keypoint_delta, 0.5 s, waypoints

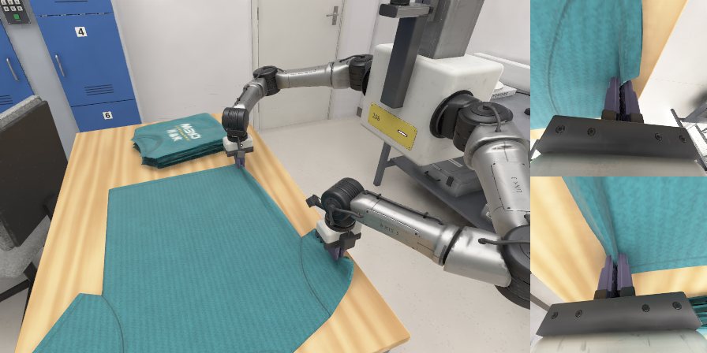R -89 597 921, 3 100 1, -94 3 -35, 3. L 180 596 513, 4 100 2, 93 -5 35, 4. Base. Camera 622, 0 58 81, 100 0 0

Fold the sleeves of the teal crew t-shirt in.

R515496503508497504517499507 L510491502524494509516500506
